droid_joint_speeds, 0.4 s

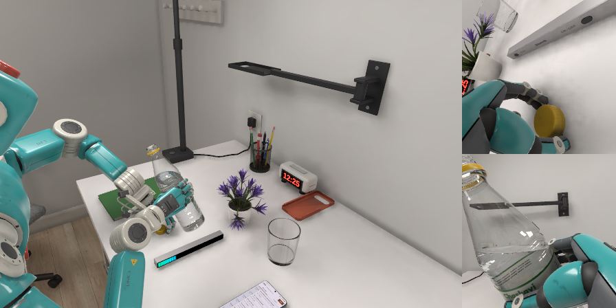R joints 34 33 -34 132 -1 -43 96, 396 -23 949, 51 81 -30, 80 -32 50, 52, tips 9 -1 83, 13 62 84, 2 59 84, -9 59 82, -19 58 72. L joints 100 43 -120 104 58 -30 41, 391 81 759, 0 0 -100, -77 64 0, 36, tips 10 -5 82, 16 -50 83, 5 -52 82, -7 -28 37, -14 -28 33. Torso joints 252. Camera 165 -572 1334, 51 73 -45, 83 -56 2

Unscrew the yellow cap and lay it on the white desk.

[0.01, 0.01, 0.02, -0.04, -0.01, 0.01, 0.00, 0.42, 0.000, 0.000, 0.000, 0.000, 0.000, 0.000, 0.000, 0.000, 0.000, 0.000, 0.000, 0.000, 0.000, 0.000, 0.000, 0.06, 0.01, 0.00, 0.04, 0.07, -0.04, -0.03, 0.27, 0.000, -0.008, 0.000, -0.002, 0.000, 0.001, -0.002, 0.002, 0.003, 0.000, 0.000, 0.005, 0.000, 0.003, 0.005, 0.000]
